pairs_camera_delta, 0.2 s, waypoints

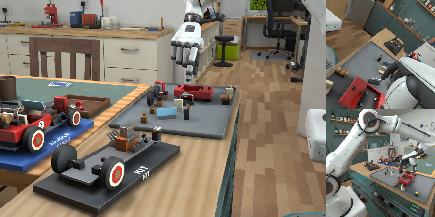R 109 -135 1373, -3 96 29, -26 27 -93, 73, tips 21 2 177, 22 131 178, 9 61 106, -14 57 93, -30 55 84. Base. Camera 1137, 1 -95 -30

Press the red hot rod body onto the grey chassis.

position x=+1 y=+3 z=+7 rotation rx=+0.5 ry=+0.0 rz=-0.3 thumb thumb_x=+0 thumb_y=+0 thumb_z=+0 index index_x=+0 index_y=+0 index_z=+0 middle middle_x=+0 middle_y=+0 middle_z=+0 ring ring_x=+0 ring_y=+0 ring_z=-1 little little_x=+0 little_y=+0 little_z=+0 | base forward=+0 left=+0 turn_left=+0.0
